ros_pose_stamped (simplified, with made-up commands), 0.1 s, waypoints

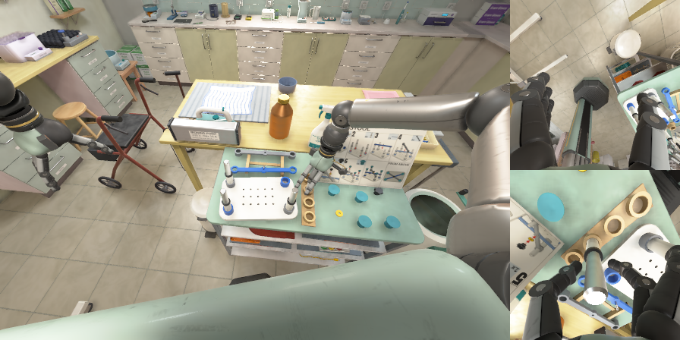R 510 -334 136, -3 3 -100, -60 80 5, 39, tips 0 -29 145, 23 102 129, 0 27 147, -23 102 129. L 517 428 365, -1 0 -100, 65 -76 -1, 126, tips 0 76 145, 23 -74 147, 0 -74 147, -23 -74 147. Base. Camera 129 -12 764, 59 -10 -80, -16 -99 0
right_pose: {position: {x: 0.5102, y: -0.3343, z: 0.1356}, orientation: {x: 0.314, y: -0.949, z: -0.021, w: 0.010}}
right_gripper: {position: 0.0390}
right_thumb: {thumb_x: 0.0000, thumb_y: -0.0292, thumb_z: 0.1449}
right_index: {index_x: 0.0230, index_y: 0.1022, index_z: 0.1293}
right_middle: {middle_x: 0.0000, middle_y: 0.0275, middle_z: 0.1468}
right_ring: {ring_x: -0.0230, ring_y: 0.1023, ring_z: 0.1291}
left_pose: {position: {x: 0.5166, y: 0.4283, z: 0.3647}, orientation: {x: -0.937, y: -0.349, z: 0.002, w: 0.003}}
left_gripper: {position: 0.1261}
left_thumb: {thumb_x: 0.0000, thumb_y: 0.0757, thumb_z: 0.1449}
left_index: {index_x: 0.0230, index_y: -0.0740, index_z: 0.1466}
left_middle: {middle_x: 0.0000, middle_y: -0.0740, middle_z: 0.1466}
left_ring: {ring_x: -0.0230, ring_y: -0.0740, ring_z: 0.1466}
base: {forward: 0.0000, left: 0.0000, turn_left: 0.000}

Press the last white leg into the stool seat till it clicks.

right_pose: {position: {x: 0.5110, y: -0.3345, z: 0.1226}, orientation: {x: 0.314, y: -0.949, z: -0.021, w: 0.008}}
right_gripper: {position: 0.0268}
right_thumb: {thumb_x: 0.0000, thumb_y: -0.0224, thumb_z: 0.1449}
right_index: {index_x: 0.0230, index_y: 0.1022, index_z: 0.1292}
right_middle: {middle_x: 0.0000, middle_y: 0.0206, middle_z: 0.1468}
right_ring: {ring_x: -0.0230, ring_y: 0.1024, ring_z: 0.1290}
left_pose: {position: {x: 0.5164, y: 0.4285, z: 0.3653}, orientation: {x: -0.937, y: -0.349, z: 0.002, w: 0.003}}
base: {forward: 0.0000, left: -0.0002, turn_left: 0.000}
